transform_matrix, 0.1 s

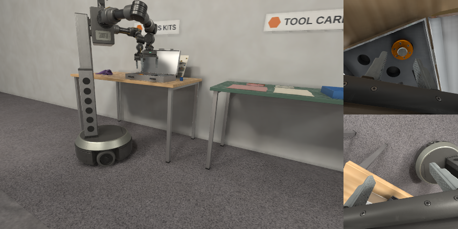R 378 -402 951, 0 0 -100, -100 0 0, 110. L 419 164 915, 1 0 -100, 99 13 1, 54. Base. Camera -16 -1916 1007, 36 89 -28, 93 -36 4
right matrix: -0.001 -1.000 0.000 0.378 -1.000 0.001 0.002 -0.402 -0.002 0.000 -1.000 0.951; gripper: 0.110
left matrix: -0.128 0.992 0.009 0.419 0.992 0.128 0.000 0.164 -0.002 0.009 -1.000 0.915; gripper: 0.054
base: 0.000 0.000 0.000

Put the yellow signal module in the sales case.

right matrix: -0.001 -1.000 0.000 0.378 -1.000 0.001 0.001 -0.402 -0.001 0.000 -1.000 0.951
left matrix: -0.216 0.976 0.000 0.389 0.976 0.216 -0.001 0.192 -0.001 0.000 -1.000 0.929
